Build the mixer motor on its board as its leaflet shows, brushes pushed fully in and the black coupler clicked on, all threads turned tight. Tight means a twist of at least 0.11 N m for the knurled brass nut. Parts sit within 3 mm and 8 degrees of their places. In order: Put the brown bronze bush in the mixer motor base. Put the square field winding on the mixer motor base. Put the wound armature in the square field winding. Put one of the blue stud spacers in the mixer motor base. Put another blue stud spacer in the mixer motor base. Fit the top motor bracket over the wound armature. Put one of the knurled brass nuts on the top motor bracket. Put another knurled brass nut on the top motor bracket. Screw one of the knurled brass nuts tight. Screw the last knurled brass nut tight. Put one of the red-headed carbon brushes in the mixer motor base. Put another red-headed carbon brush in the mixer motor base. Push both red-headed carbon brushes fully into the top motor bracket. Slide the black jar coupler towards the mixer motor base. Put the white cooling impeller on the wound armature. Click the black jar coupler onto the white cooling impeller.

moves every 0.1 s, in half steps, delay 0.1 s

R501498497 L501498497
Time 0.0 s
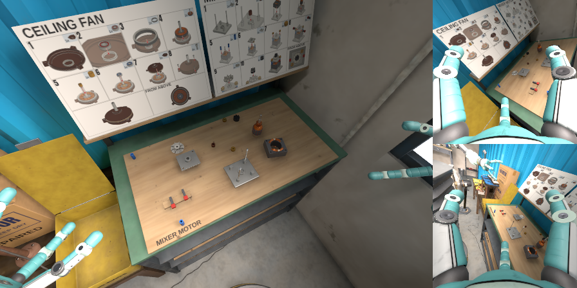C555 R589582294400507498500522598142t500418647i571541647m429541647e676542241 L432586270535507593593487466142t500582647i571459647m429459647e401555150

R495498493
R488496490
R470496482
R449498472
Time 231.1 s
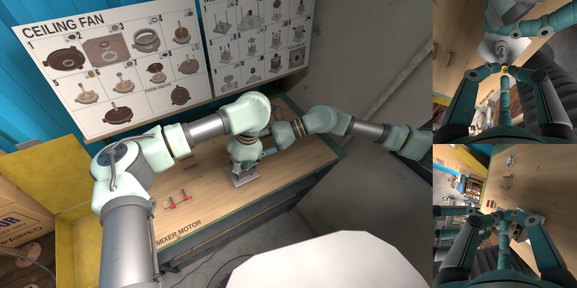C555 R525635344413550494550587502000t500491647i507502646m494502646e636597309 L518635325500600499600500507018t500515647i522494650m488493647e457580291

L499494496502380499500i485499496
L499496496500374500500i484499496
L497496497500374500500
L497498499500374500500
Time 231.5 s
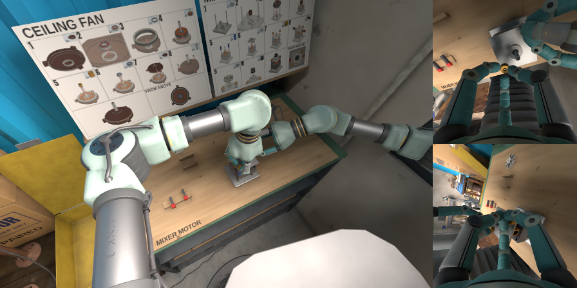C555 R525635344413550494550587502000t500491647i507502646m493502646e636596309 L519634325500600500572500569015t500514647i516493648m488493647e456573292

L499498498500374500500
L499498498500372500500
L499496496500372500500e503474503
L499498496500374500500
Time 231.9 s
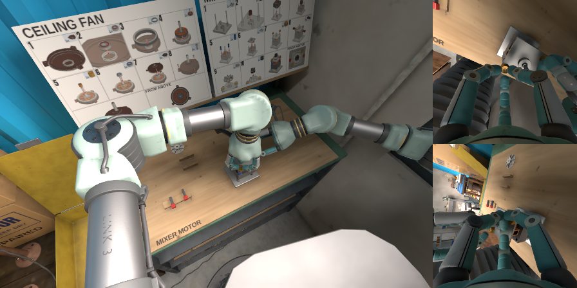C555 R525635344413550494549587502000t500491647i507502646m493502646e636596309 L519634325500600500498500600013t500514647i513493647m488493647e456566293

L499498496502374499500
L499500498500374500500
L499496498500372500500
L499496498500390500500
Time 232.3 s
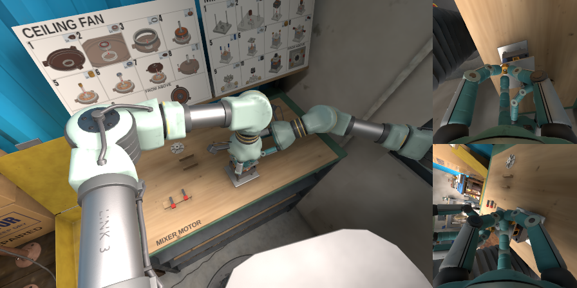C555 R525635344413550494549587502000t500491647i507502646m494502646e636596309 L518634325500600501426500567013t500514647i513493647m488493647e457560294

L499498498500432500500
hold
hold
hold
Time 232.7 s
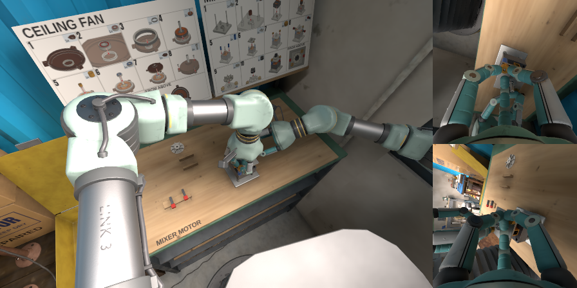C555 R525635344413550494549587502000t500491647i507502646m494502646e636596309 L519634325500600500403500522013t500514647i513493647m488493647e458556294

L499502498
L499508498
L499514498
L499516498
L499514498
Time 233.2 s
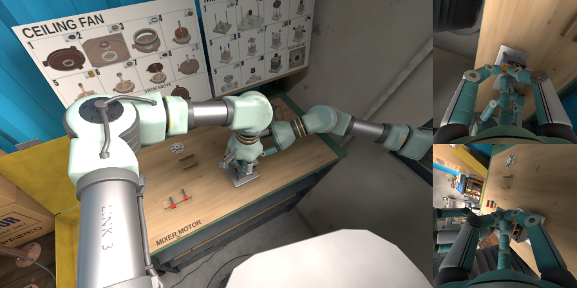C555 R525635344413550494549587502000t500491647i507502646m494502646e636596309 L519635325500600500403500523013t500514647i513493647m488493647e458557295

L499510498500504500500i499500500
L499510498500530500500
L499510498500560500500
L499508498500580500500i498501500m501500500
